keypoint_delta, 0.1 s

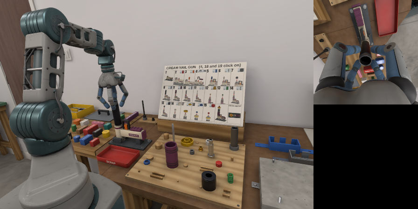R -234 255 835, 0 100 0, -100 0 -8, 45, tips 0 -32 157, 32 0 157, 0 32 158, -32 0 157. Base. Camera 446, -3 31 95, 99 11 0

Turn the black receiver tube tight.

R500500500481500523518500477t500505500i495500500m500494500r504500500 B500500500
